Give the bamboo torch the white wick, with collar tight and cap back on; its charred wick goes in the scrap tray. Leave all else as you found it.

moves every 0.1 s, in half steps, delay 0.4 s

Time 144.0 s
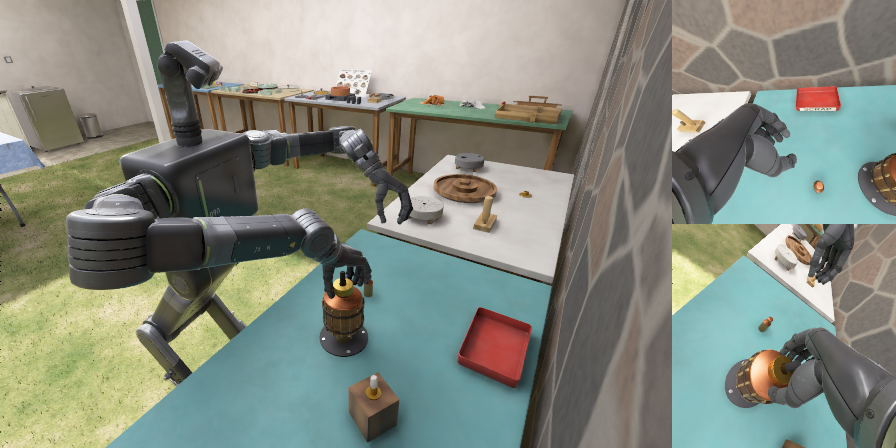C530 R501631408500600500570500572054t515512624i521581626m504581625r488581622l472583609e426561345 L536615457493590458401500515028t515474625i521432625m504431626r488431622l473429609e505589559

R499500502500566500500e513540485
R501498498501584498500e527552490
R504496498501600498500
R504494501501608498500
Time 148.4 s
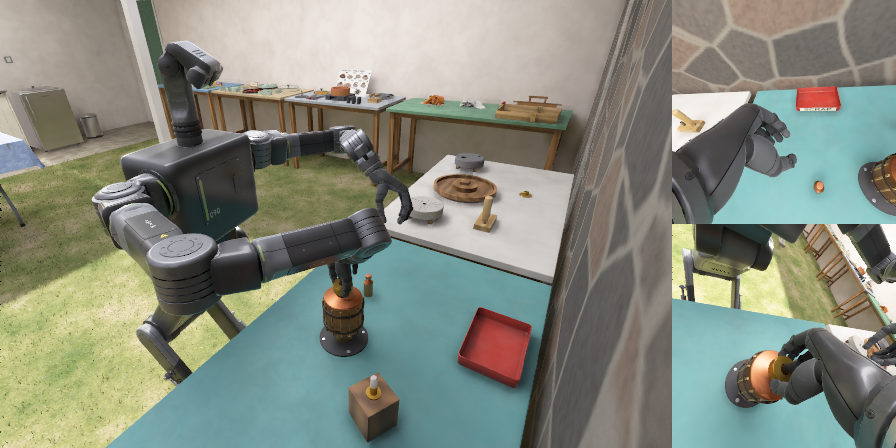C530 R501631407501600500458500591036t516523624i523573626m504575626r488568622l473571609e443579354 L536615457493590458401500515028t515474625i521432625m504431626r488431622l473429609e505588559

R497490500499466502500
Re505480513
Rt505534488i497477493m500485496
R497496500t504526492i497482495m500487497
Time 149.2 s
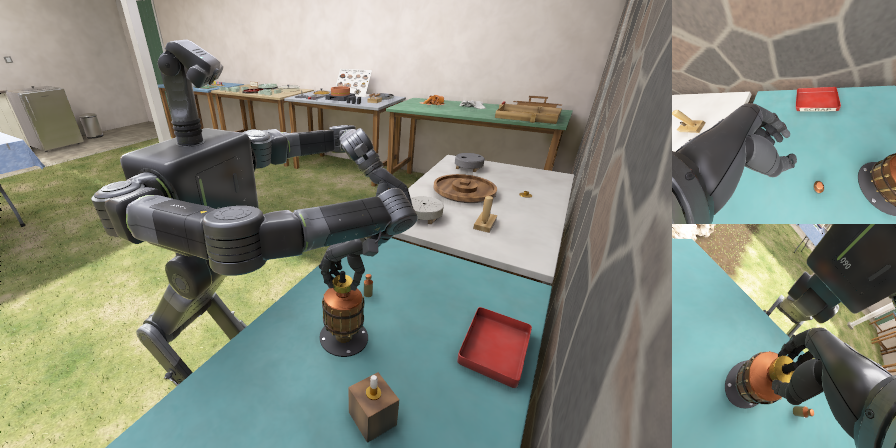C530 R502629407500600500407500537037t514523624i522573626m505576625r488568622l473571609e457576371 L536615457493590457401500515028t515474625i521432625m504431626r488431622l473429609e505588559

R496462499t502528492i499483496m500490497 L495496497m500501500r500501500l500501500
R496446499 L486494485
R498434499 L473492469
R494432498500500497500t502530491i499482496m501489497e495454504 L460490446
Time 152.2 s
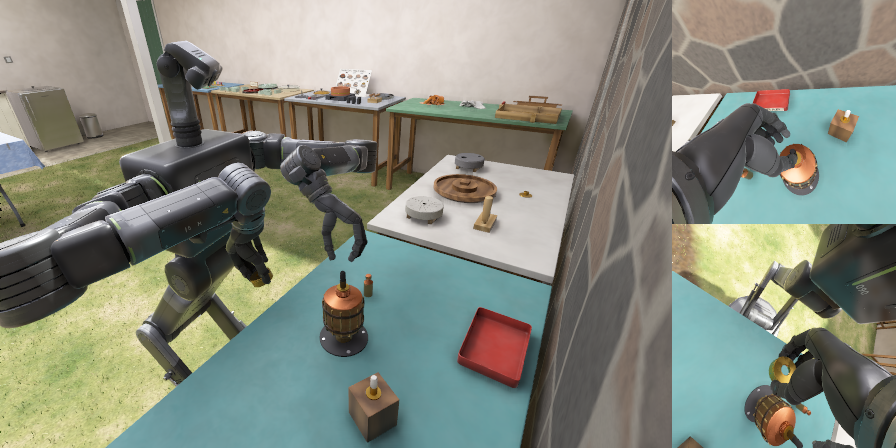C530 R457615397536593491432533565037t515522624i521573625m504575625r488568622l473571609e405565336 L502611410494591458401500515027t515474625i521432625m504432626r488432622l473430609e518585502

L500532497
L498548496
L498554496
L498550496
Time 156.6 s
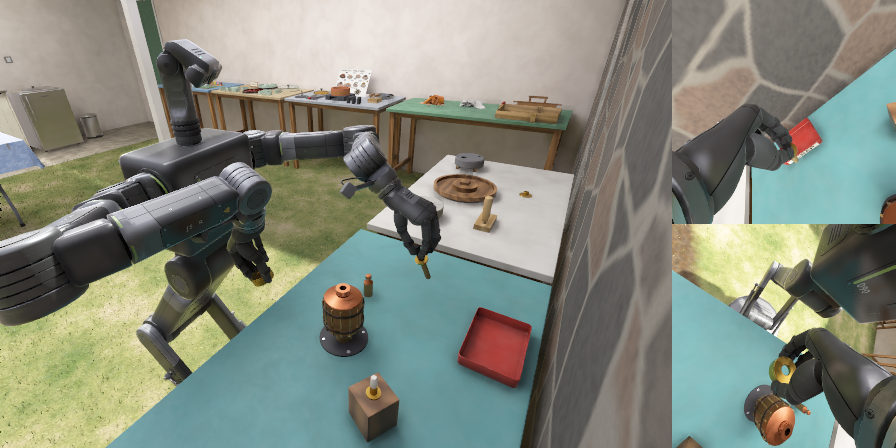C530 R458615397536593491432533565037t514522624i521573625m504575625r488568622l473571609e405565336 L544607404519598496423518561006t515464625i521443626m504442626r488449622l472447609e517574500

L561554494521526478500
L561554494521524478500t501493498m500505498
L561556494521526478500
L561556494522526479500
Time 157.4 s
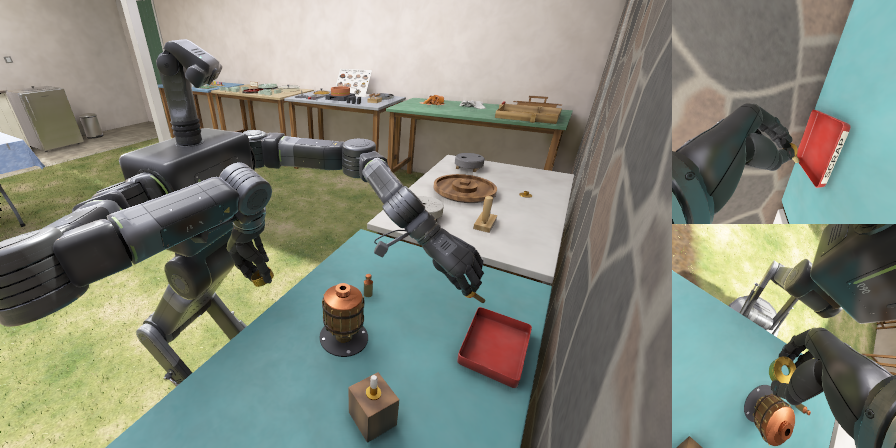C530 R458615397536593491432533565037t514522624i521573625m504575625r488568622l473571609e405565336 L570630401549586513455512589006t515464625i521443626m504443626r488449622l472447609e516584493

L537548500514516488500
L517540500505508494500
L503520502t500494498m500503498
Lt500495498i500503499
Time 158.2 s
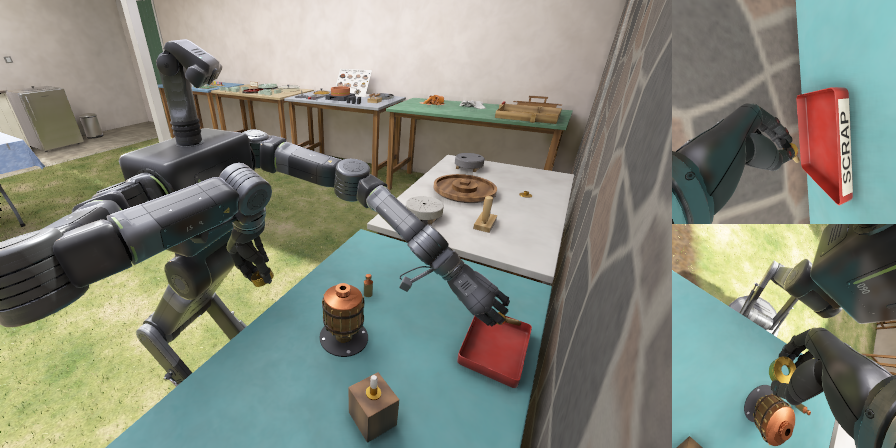C530 R458615397536593491432533565037t514522624i521573625m504575625r488568622l473571609e405565336 L587649399568572515478500598006t516464625i521443626m504443626r488449622l472447609e510595480

hold
hold
Rt503526493i499482495 L498510503
L498524503e497510493
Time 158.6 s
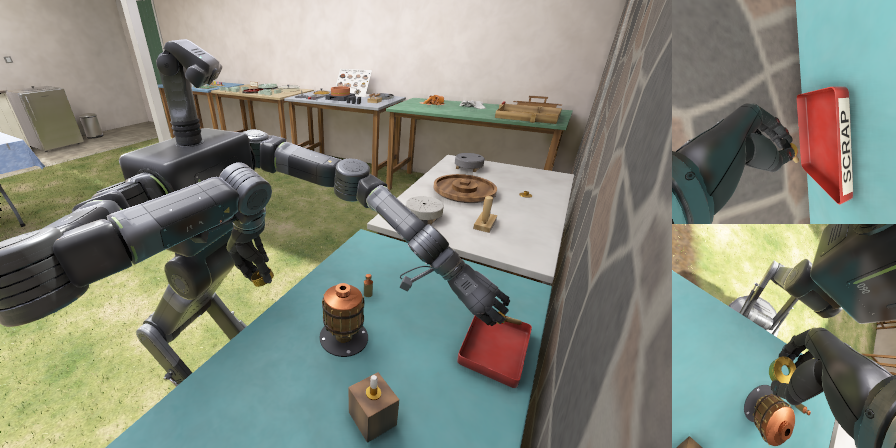C530 R458615397536593491432533565037t514522624i521573625m504575625r488568622l473571609e405565336 L587648399567572515478500598006t515465624i521443625m504443626r488449622l472447609e510595480

L496540502
L498546503
L498542503
L498538503
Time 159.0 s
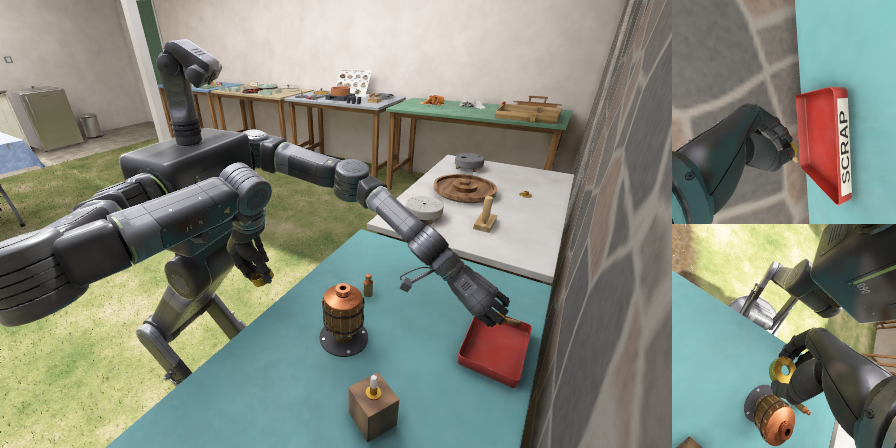C530 R458615397536593491432533565037t515521624i521573625m504575625r488568622l473571609e405565336 L587650399567572515478500598006t516465624i521443625m504443626r488449622l472447609e510595480

L499528502
L498522503t500496499m500502499
L498512503t500499500i500501500m500501500
Lt500501500i500499500m500499500r500499500
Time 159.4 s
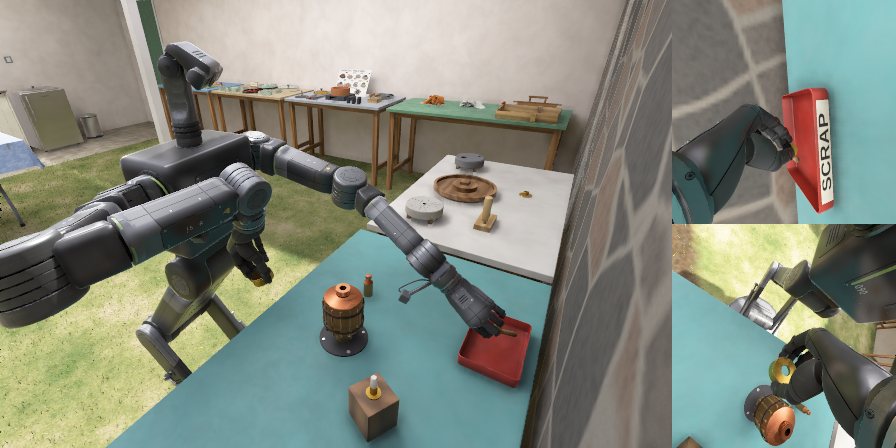C530 R458615397536593491432533565037t515521624i521572625m504574625r488568622l473571609e405565336 L587659399567572515478500597006t516465624i521443625m504443626r488449622l472447609e508600477

Lt500501500i500499500m500498500r500498500l500498500
L499496504t500502500i500498500m500497500r500497500l500497500
Lt500502500i500497500m500497500r500497500l500496500
Lt500505500i500494500m500494500r500493500l500493500
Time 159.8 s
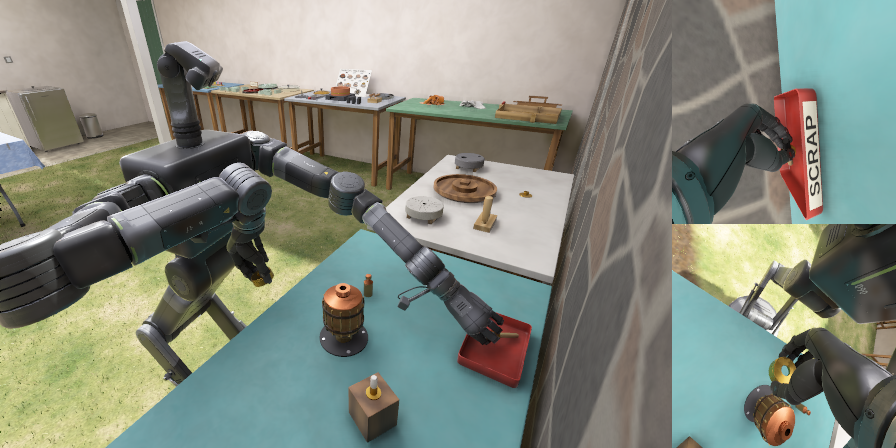C530 R458615397536593491432533565037t515521624i521572625m504574625r488568622l473571609e405565336 L587663399567572515478500598008t516465625i521442626m504443626r488449622l472447609e506603475

Lt500505500i500494500m500494500r500488500l500490500
Lr500491500
Lr500493500l500493500
Ll500496500
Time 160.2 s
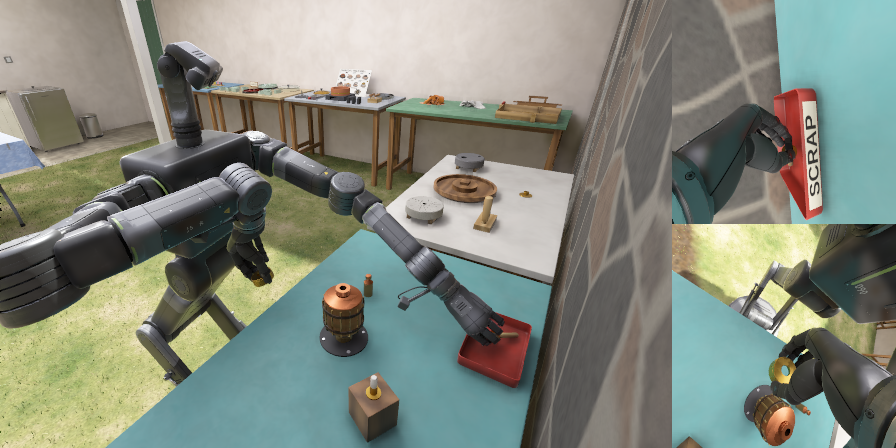C530 R458615397536593491432533565037t515521624i521572625m504574625r488568622l473571609e405565336 L587663399567572515478500598013t515468625i521440625m504440626r488445622l472444609e506603475

hold
hold
hold
L498480503
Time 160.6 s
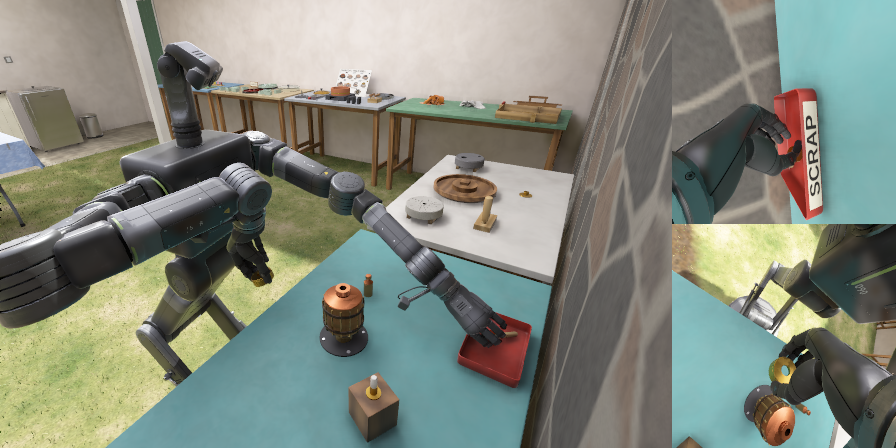C530 R458615397536593491432533565037t515521624i521572625m504574625r488568622l473571609e405565336 L587663399567572515478500598022t515472625i521435626m504434626r488435622l472434609e506603475

L498458503
L494434501
L485426497500502500500t500502500i500498500m500498500r500499500l500498500
L460432481500510503500r500498500e519452526
L433444467501518508500
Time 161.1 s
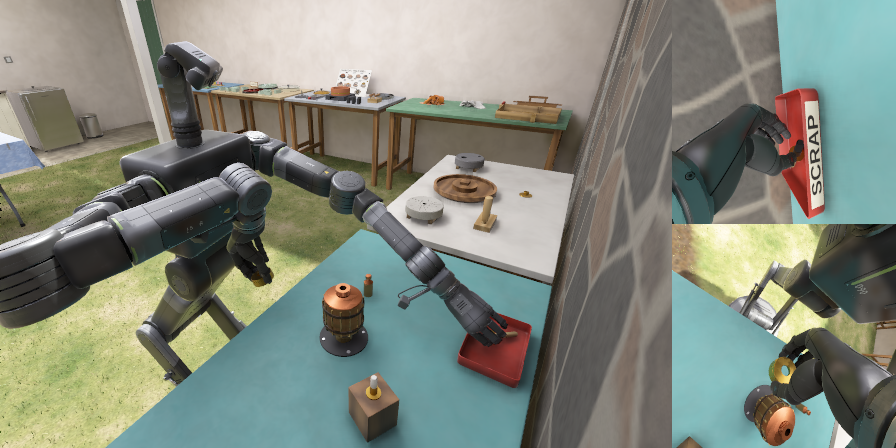C530 R458615397536593491432533565037t515521624i521572625m504574625r488568622l473571609e405565336 L587663399567572515478500598023t515472625i521434626m504434626r488433622l472432609e506603476

L413458457502524511500
L405466451502526511500
L403470450502528511500
L403470450502528511500
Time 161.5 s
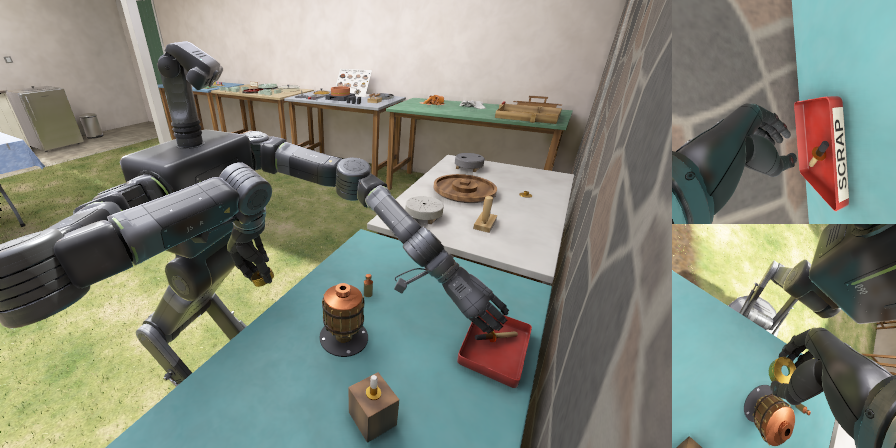C530 R458615398536593491432533565037t515521624i521572625m504574625r488568622l473571609e405565336 L582648396567573512482500598026t515474625i521433626m504433626r488432622l472430609e511595481

L401470449501526513500e494480484
L401472449501526513500e491480479
L402470447502528511500
L401470449502528511500
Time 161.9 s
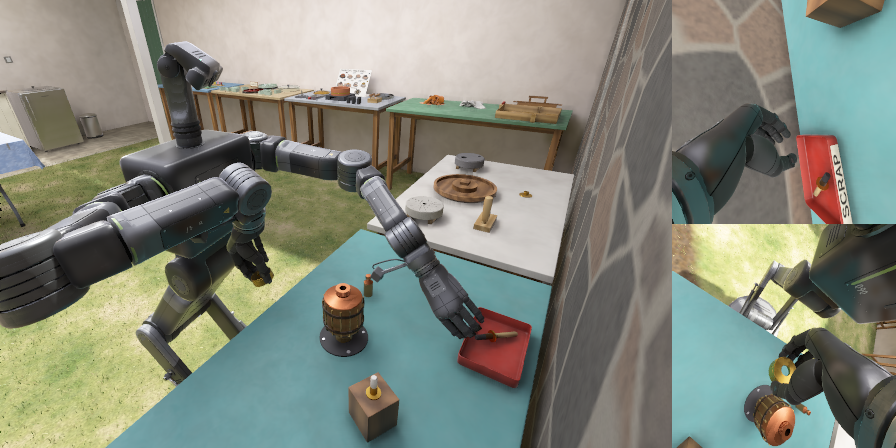C530 R458615397536593491432533565037t515521624i521572625m504574625r488568622l473571609e405566336 L563642385563578502501497600026t515474625i521433626m504432626r488431622l472430609e512589483

L403470450500526510500
L403470450499526512500
L404470448501528513500
L407474451502526511500
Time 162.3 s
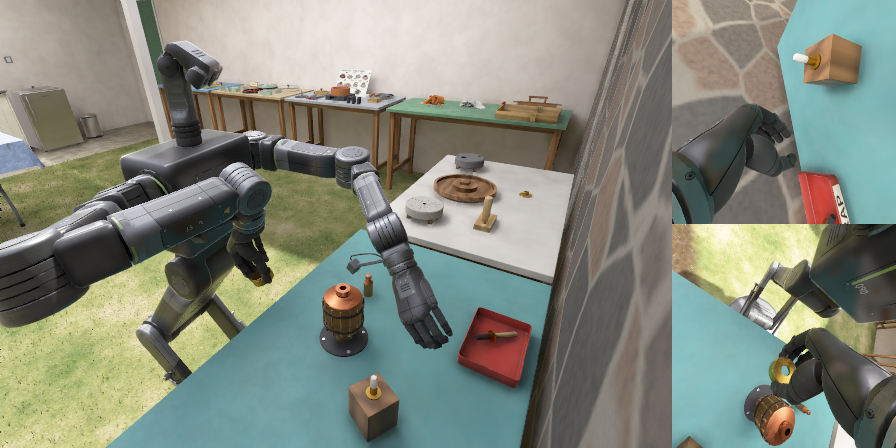C530 R458615397536593491432533565037t515521624i521572625m504574625r488568622l473571609e405565336 L545637376557582493517497598026t515474625i521432626m504432626r488431622l472430609e510586479

L417484455501524508500e471498457
L430496464500520507500
L460512481
L484526496500504503500
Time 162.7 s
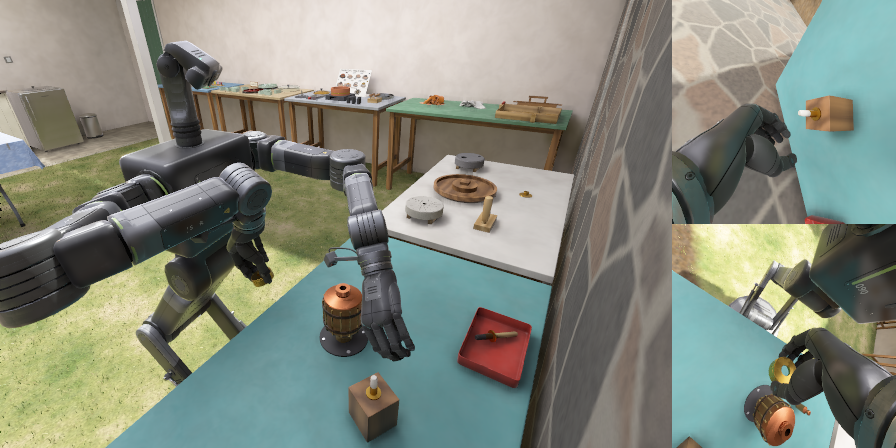C530 R458615397536593491432533565037t515521624i521572625m504574625r488568622l473571609e405565336 L523631363547587482538498593026t515474625i521432626m504432626r488431622l472430609e507585472

L500522503
hold
hold
hold
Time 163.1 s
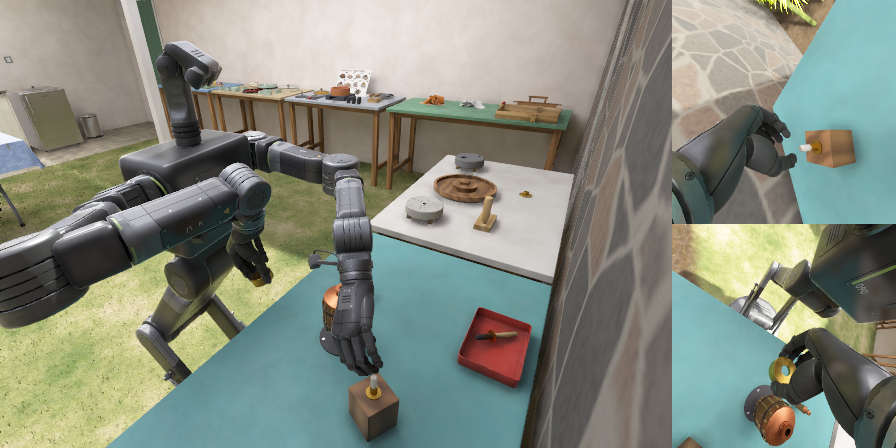C530 R457615397536593491432533565037t515521624i521572625m504574625r488568622l473571609e405565336 L511632357541588478548500588026t515474625i521432626m504432626r488431622l472430609e502586465

hold
L498498503
L500506503
L502520501
L506536499
L507546497
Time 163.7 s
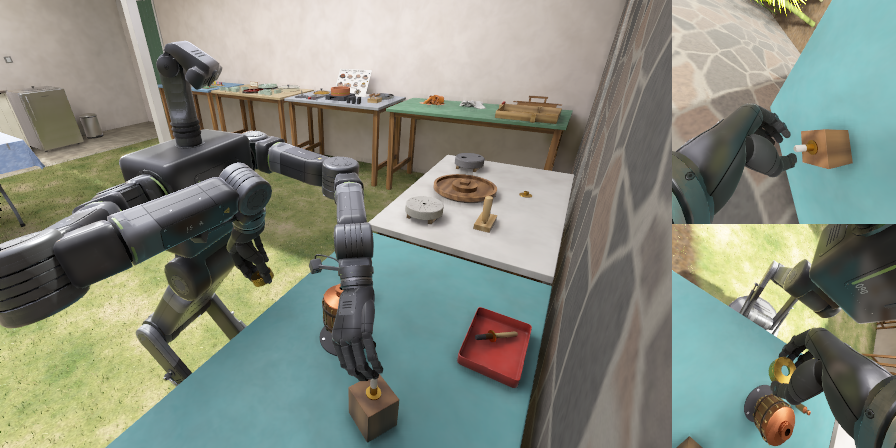C530 R458615397536593491432533565037t515521624i521572625m504574625r488568622l473571609e405565336 L511634357541589478548500588026t515474625i521432626m504432626r488431622l472430609e502587465

L507546497
L504540501
L502526501
L502512501
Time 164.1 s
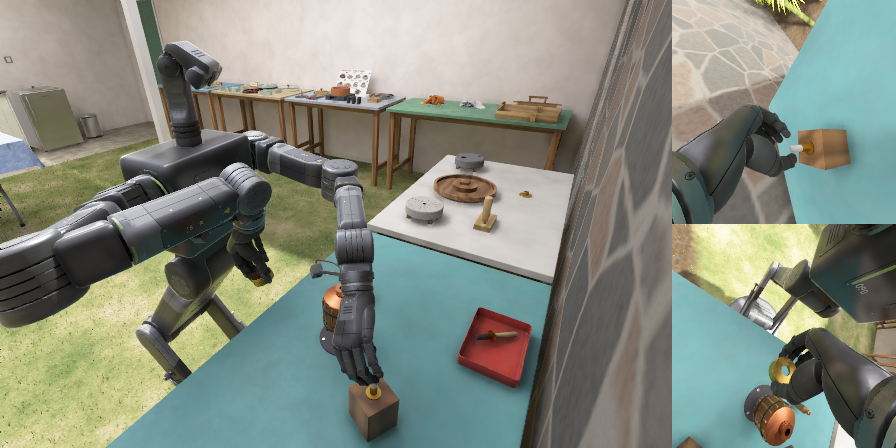C530 R458615397536593491432533565037t515521624i521572625m504574625r488568622l473571609e405565336 L512638356541589478548500588026t515474625i521432626m504432626r488431622l472430609e501590464

hold
hold
Lt500493500i500506500m500506500r500505500l500505500
hold
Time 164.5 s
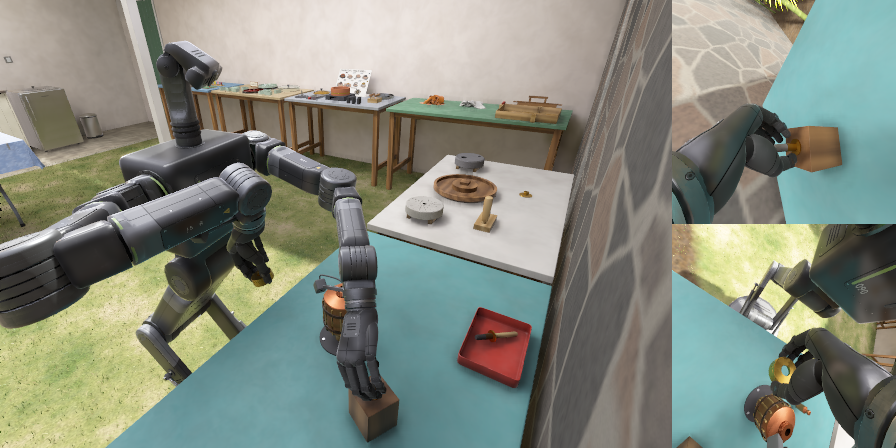C530 R458615397536593491432533565037t515521624i521572625m504574625r488568622l473571609e405565336 L513647356541589478548500588026t515474625i521432626m504432626r488431622l472430609e499595463

Li500506500m500506500r500505500l500505500
Lt500494500i500506500m500506500r500506500l501505500
Lt500495500i500506500m500506500r500505500l501505500
Lt500495500i500506500m500506500r500506500l500505500
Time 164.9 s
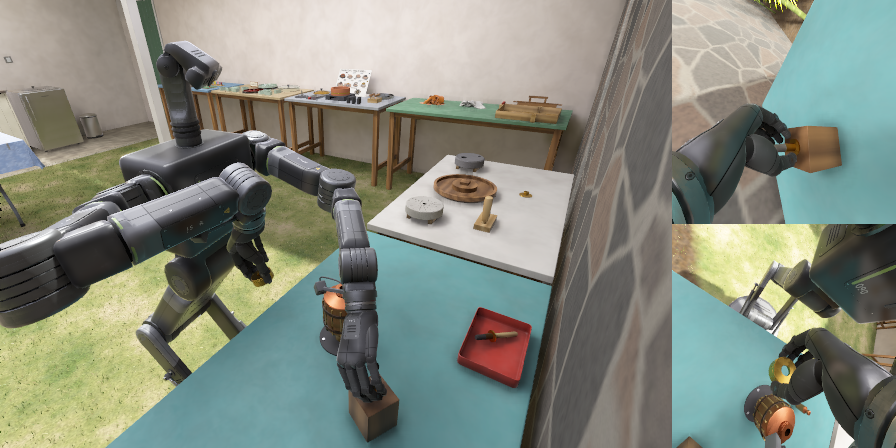C530 R458615397536593491432533565037t515521624i521572625m504574625r488568622l473571609e405565336 L513647355541589478548500588021t515471625i521435626m504435626r488434622l472433609e499596463

Lt499500499i500506499m500501499r500506500l500505500
Lt500497499i499506500m501503499r500506500l500505500
Lt500492498i499503499m501504499r500507500l500507500
Lt501489497i499502498
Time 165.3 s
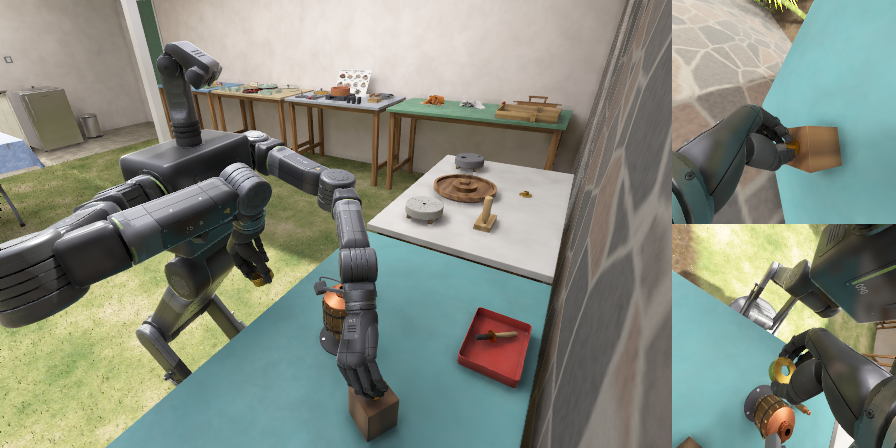C530 R458615397536593491432533565037t515521624i521572625m504574625r488568622l473571609e405565336 L513647355541589478548500588008t516465625i522442626m504441626r488440622l473439609e499596463

Lt501491497i500501498m500503498
hold
Lt500493498i500503499m500504498
hold
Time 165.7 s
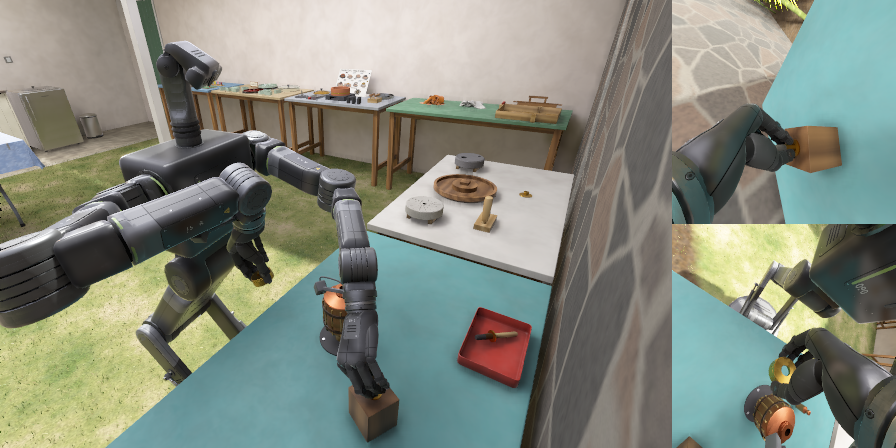C530 R458615397536593491432533565037t515521624i521572625m504574625r488568622l473571609e405565336 L513647355541589478548500588007t515466625i521446627m504442627r487448622l472446609e499595463

hold
hold
L499480504
L499460504e506474502
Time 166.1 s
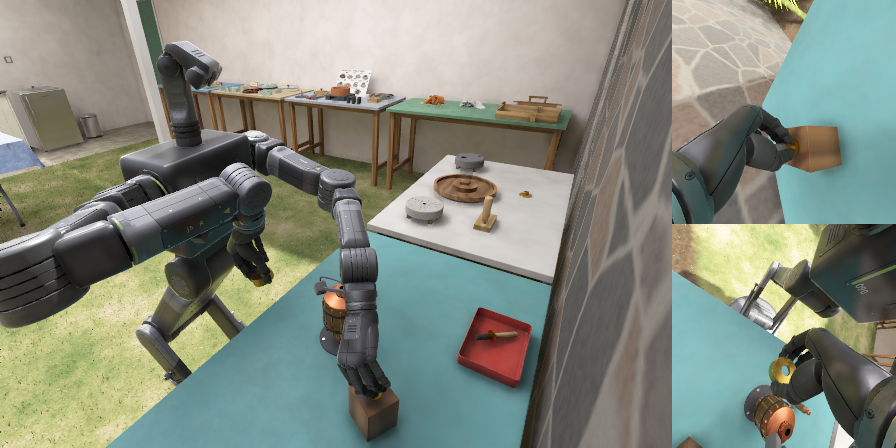C530 R458615397536593491432533565037t515521624i521572625m504574625r488568622l473571609e405565336 L513648355541589478548500588007t516464624i521444626m504442626r488450622l472448609e499596463

L500434503e507458500
L498420503
L498408503
L497408505
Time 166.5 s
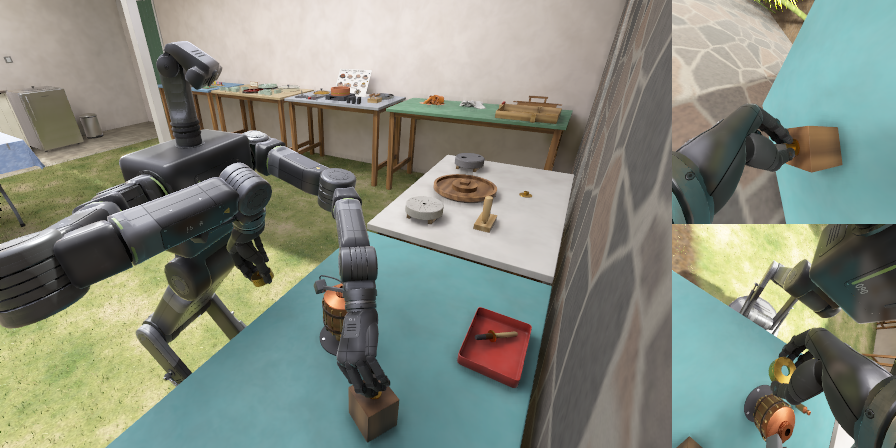C530 R458615397536593491432533565037t515521624i521572625m504574625r488568622l473571609e405565336 L513646355541589478548500588007t516465625i521444626m504442626r488450622l472448609e499595463

L493410520500502500500
L489418539500504500500
L484438570500506500500e541462569
L478454592499508502500i500504498e549466589
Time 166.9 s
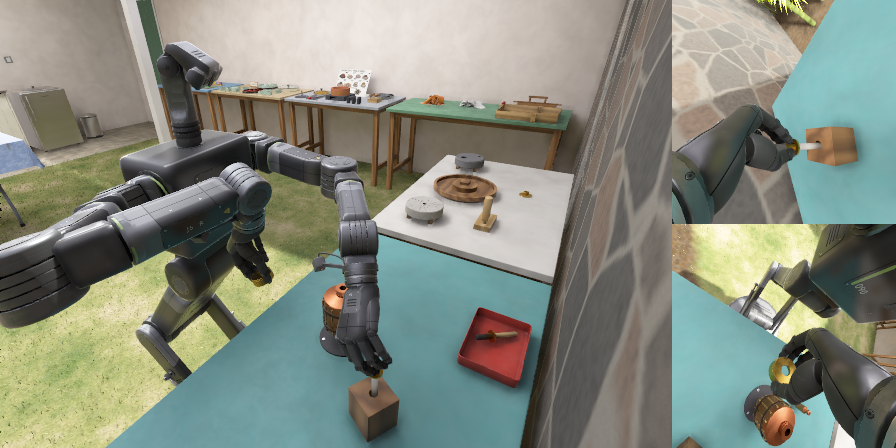C530 R458615397536593491432533565037t515521624i521572625m504574625r488568622l473571609e405565336 L513630356541589478548500588006t516465625i521444626m504442626r488450622l472448609e501587464

L475464607499508502500t499492498m500505498e549478599
L473468606500510500500t500491498e540486595
L471470605502510501500e531486591
L473464603502510501500
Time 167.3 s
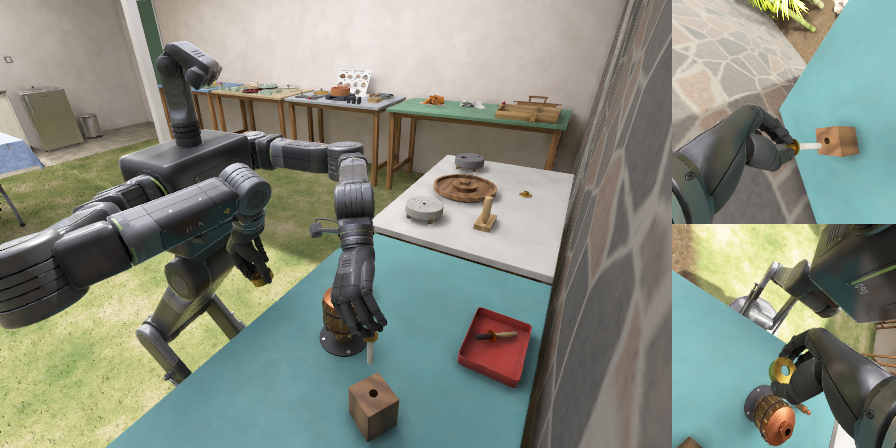C530 R458615397536593491432533565037t515521624i521572625m504574625r488568622l473571609e405565336 L511616365540588477551500586006t516465625i521444626m504442626r488450622l472448609e506578471

L471464605502510501500
L473472606502510501500
L476472599502508501500
L479478584500508500500
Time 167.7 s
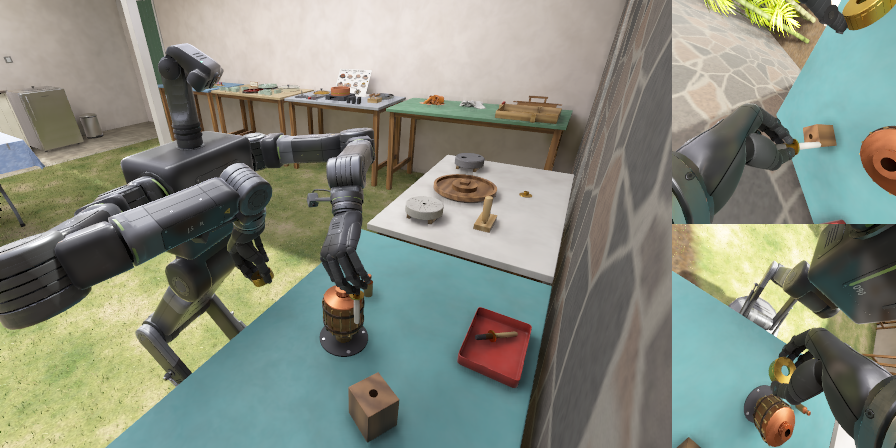C530 R458615398536593491432533565037t515521624i521572625m504574625r488568622l473571609e405566336 L507610383539588474555500583005t516464625i522445625m503442626r488450622l472448609e515574490

L486498554
L493516524e501506523
L497518505t499493498i499503499e501504506
L500508500502500501500t499494498i499502499
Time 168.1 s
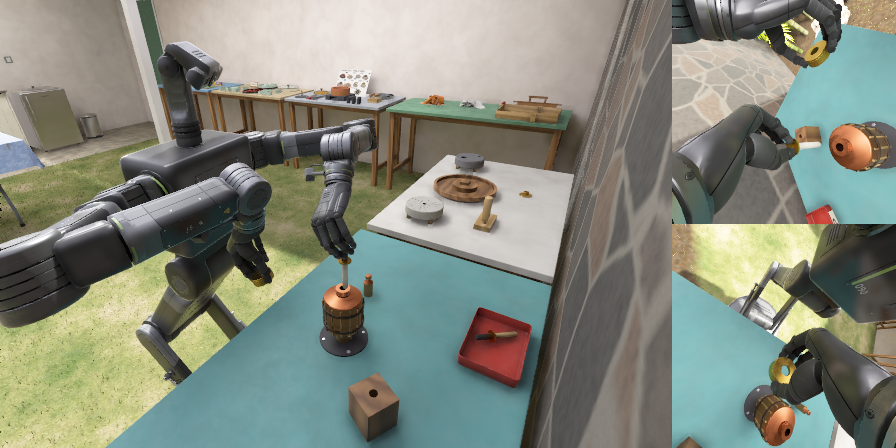C530 R458615398536593491432533565037t515521624i521572625m504574625r488568622l473571609e405566336 L501603405537588472561500579005t516464625i522445625m503442626r488450622l472448609e518572509

L499500502
hold
hold
L502504501504500501500
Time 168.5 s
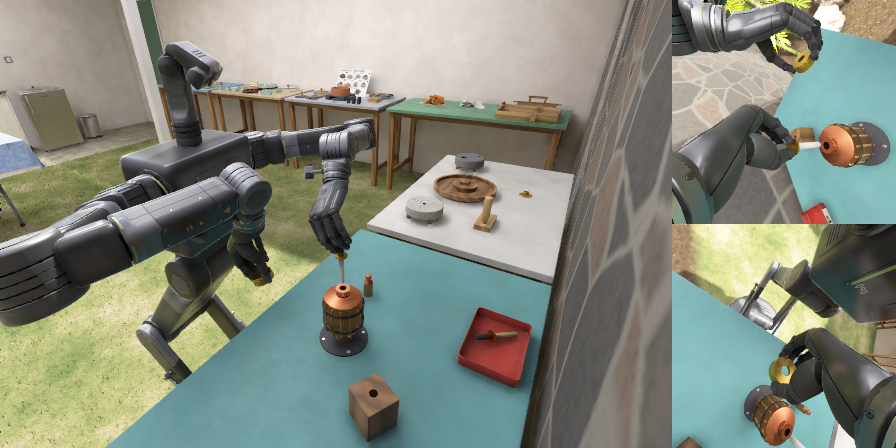C530 R458615398536593491432533565037t515521624i521572625m504574625r488568622l473571609e405565336 L500606410536588471562500578005t516464625i521445625m503442626r488450622l472448609e518573515

L503514500510500500500
L501522498510500500500
L497526500
L499534502
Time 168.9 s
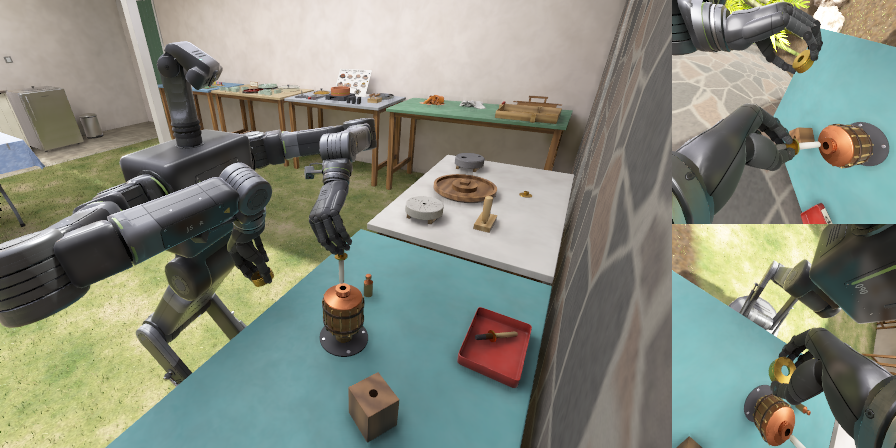C530 R458615397536593491432533565037t515521624i521572625m504574625r488568622l473571609e405565336 L500606410536589471562500578006t516464625i521444625m503442626r488450622l472448609e518573515

L499538504
L499546504
L498550503
L498548503e500518503
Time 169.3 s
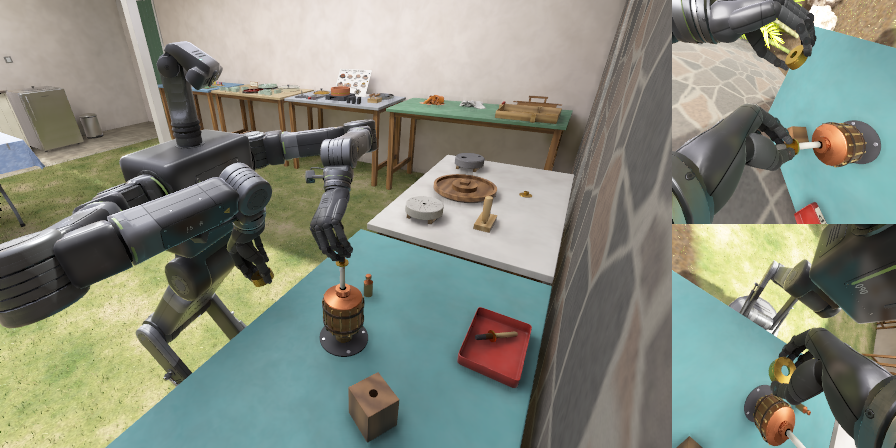C530 R458615397536593491432533565037t515521624i521572625m504574625r488568622l473571609e405565336 L500611409536590476562496578006t516464625i521444625m503442626r488450622l472448609e518574513

L499542502
L499532502
L498526503
Lt498494498
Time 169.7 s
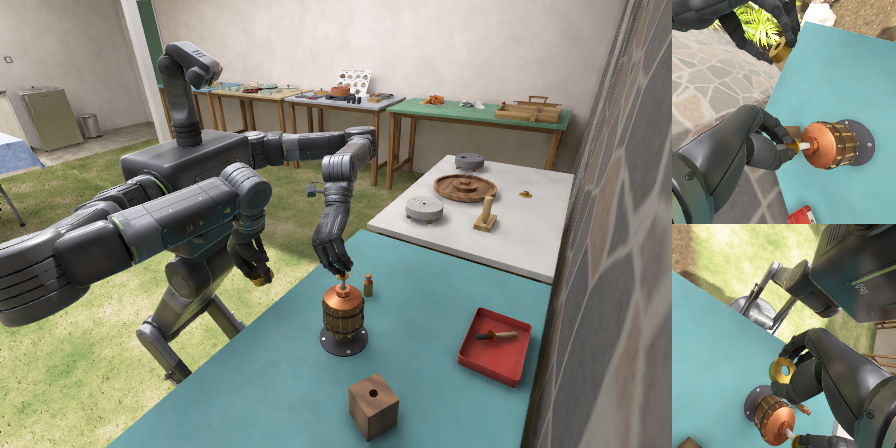C530 R458615398536593491432533565037t515521624i521572625m504574625r488568622l473571609e405565336 L500619409536590476562496578006t516464625i521444625m503442626r488450622l472448609e519579513

L498502503
hold
hold
L499498502
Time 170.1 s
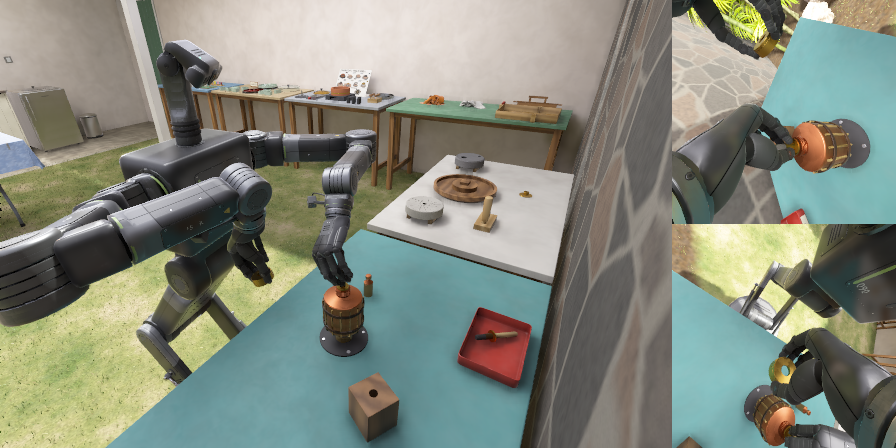C530 R458615397536593491432533565037t515521624i521572625m504574625r488568622l473571609e405565336 L500627409536590476562496578006t516464625i521444625m503442626r488450622l472448609e519582513

hold
L498498499t499493498
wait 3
Lt499494499i500502500m501504498
Lt500498500i500501500m500501500
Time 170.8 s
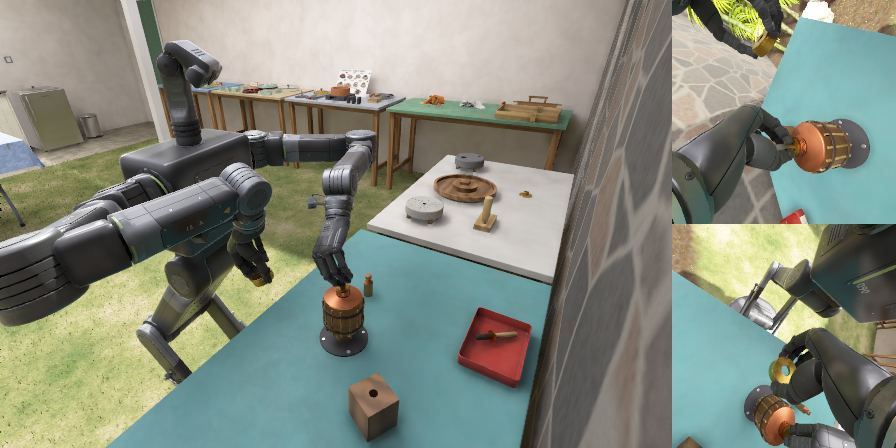C530 R458615397536593491432533565037t515521624i521572625m504574625r488568622l473571609e405565336 L500627409536590476562496578006t515464625i521445625m503442626r488450622l472448609e519582513

Lt500501500i500499500m500499500r500499500l500499500
Li500498500m500499500r500498500l500498500
Lt500502500i500497500m500498500r500497500l500497500
Lt500503500i500497500m500498500r500497500l500497500
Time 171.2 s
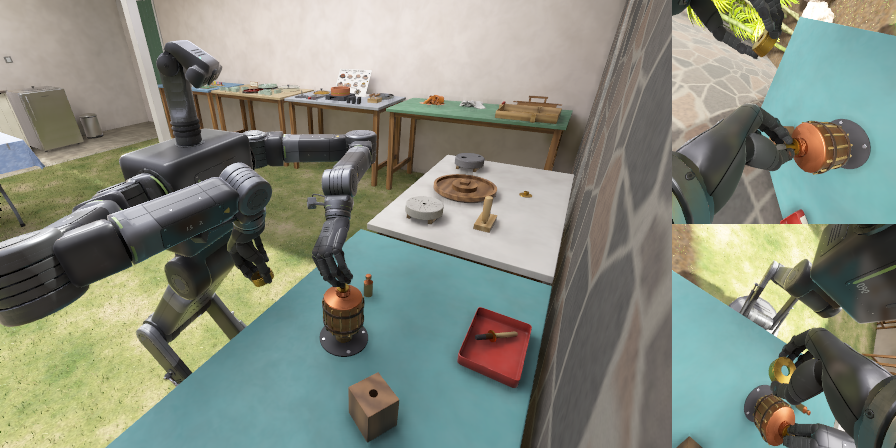C530 R458615397536593491432533565037t515521624i521572625m504574625r488568622l473571609e405565336 L500627409536590476562496578006t515465625i521445625m503442626r488450622l472448609e519582513

Lt500505500i500494500m500494500r500493500l500494500
Lt500509499i500490500m500491499r500483500l499485500
Li500491500r500485500l500486500
Lm501496499
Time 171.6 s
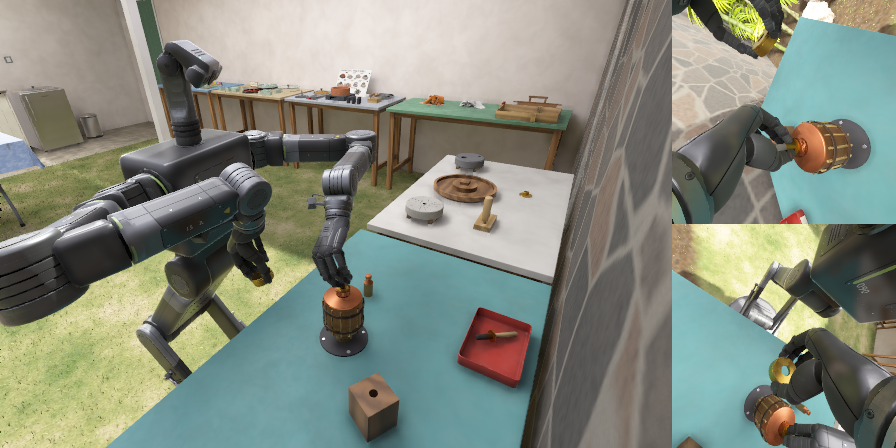C530 R458615397536593491432533565037t515521624i521572625m504574625r488568622l473571609e405565336 L500627409536590476562496578010t515467625i521442625m503440627r488448622l472446609e519582513

Rt504527493i499483496 Lt500501500l501495500
hold
Ll500499500
hold
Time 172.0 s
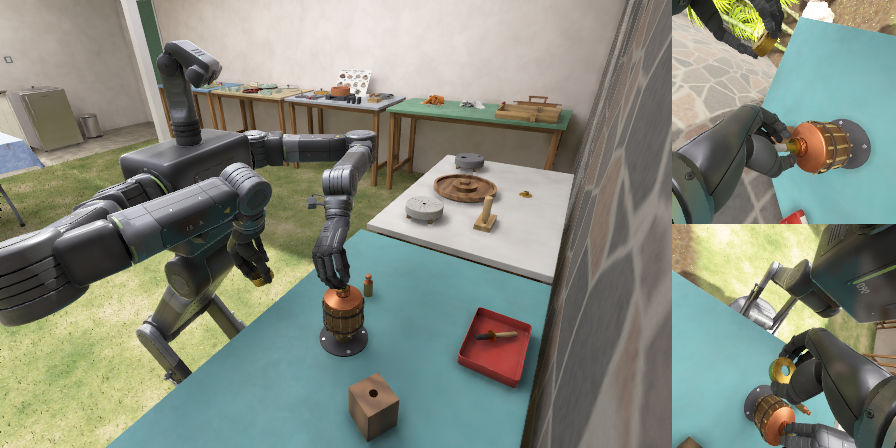C530 R458615397536593491432533565037t515521624i521572625m504574625r488568622l473571609e405565336 L500627409536590476562496578026t515474624i521434625m503432626r487434622l472433609e519582513

Rt501527492
hold
L498496503
L497482505
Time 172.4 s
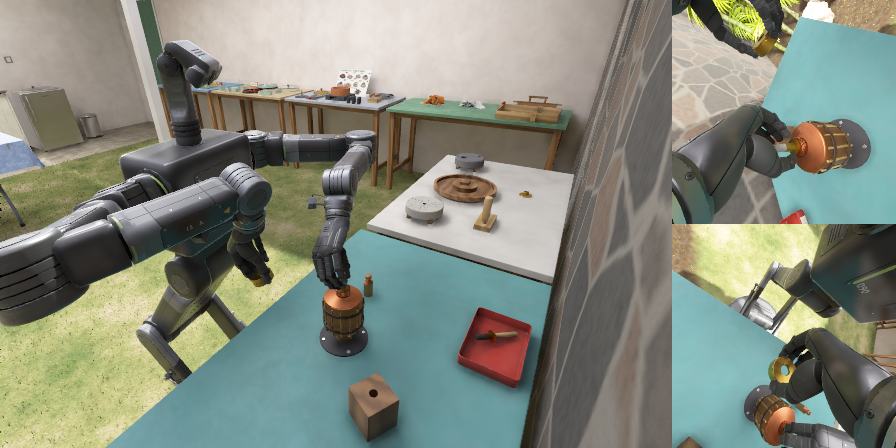C530 R458615397536593491432533565037t516521624i521573625m504574625r488568622l473571609e405565336 L500627409536590476562496578029t515475624i521432625m504431625r488431622l472429609e519582513

R500498503 L497462505
R515496506499496504500 L494440505
R535494510500492510500 L495428511t500503500i500497500m500498500r500497500l500497500
R562492517501486516500 L505434531t500506500i500494500m500494500r500494500l500494500
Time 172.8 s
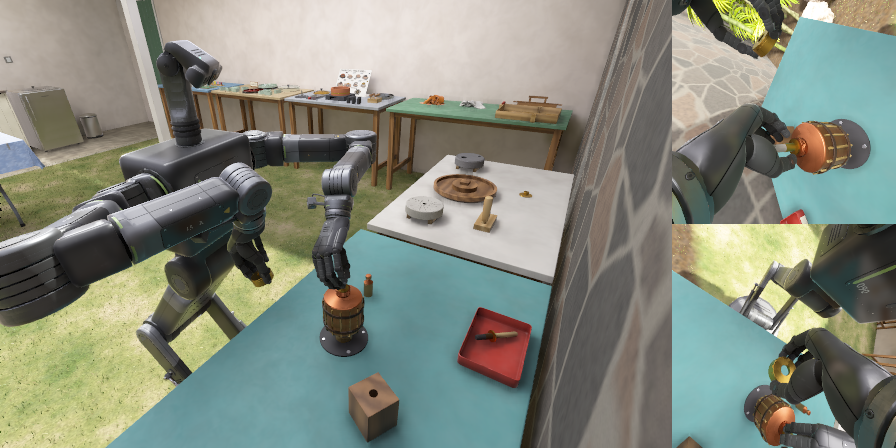C530 R458615397536593491432533565037t516521624i521573625m504574625r488568622l473571609e405565336 L500627409536590476562496578029t515475624i521432625m504431625r488431622l472429609e519582513

R584490521500482520500 L518448554497500500500
R599490527501478523500 L530480578e493496581
R608490528500476524500t501531490i499481495m501488496e623494576 L538510591497500500500
R609490529500476524500t502535488i499478494m501487496 L537544588497498500500
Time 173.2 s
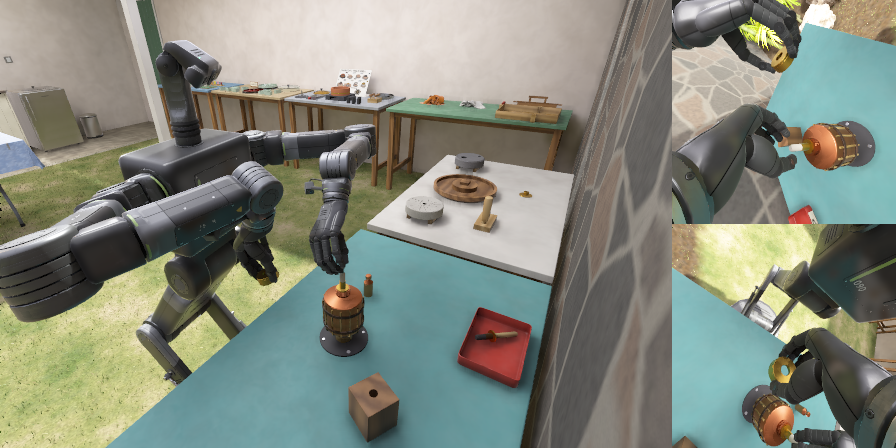C530 R461615398533594492429531564037t516521624i521573625m504574625r488568622l473571609e410565337 L499617410536590476562496578030t515475624i521431625m504430625r488430622l472428609e518577514

R609488527500476524500t503539485i499476492m501486495 L533564578
R599492524501478523500 L529576570497500500500
R585496519500482520500 L528580567
R552510510499488512500i499477493 L528582567498500499500
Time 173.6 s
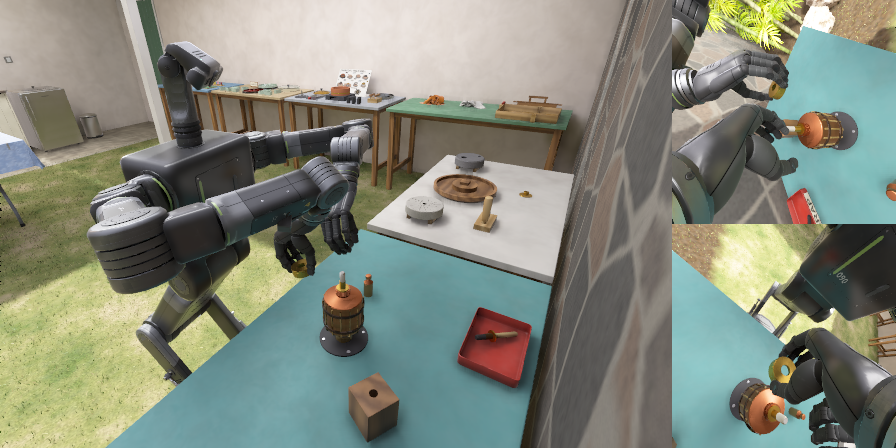C530 R482614403517599498415516551037t515521624i521573625m504574625r488568622l473571609e433564348 L506613425536590474562497578040t515481624i521426625m504425625r487425622l472423609e517576528

R520520502e524512532 L525578565498498499500
R501516496e504502505 L521572557497498500500
L517566544
L510556527498500499500
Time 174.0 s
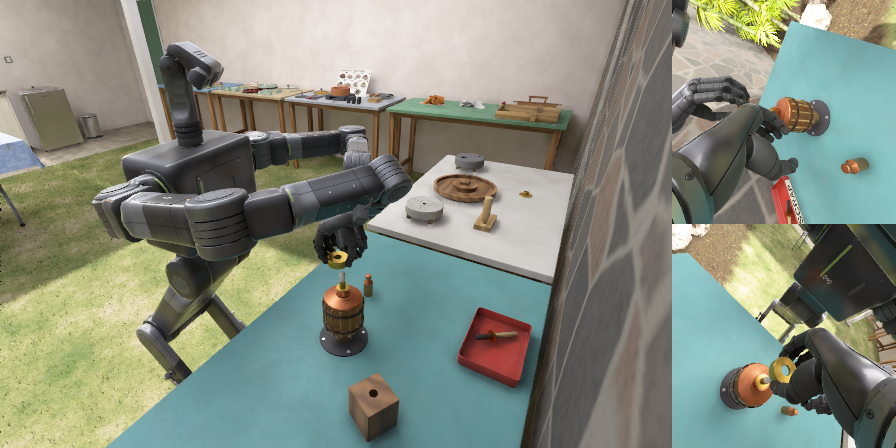C530 R501613408501600500408501538037t515522624i521572625m504574625r488568622l473571609e454567369 L513629440536589473562499578040t515481624i521426625m504425625r487425622l472423609e513586545

L505542511
L499522502
hold
L497498498
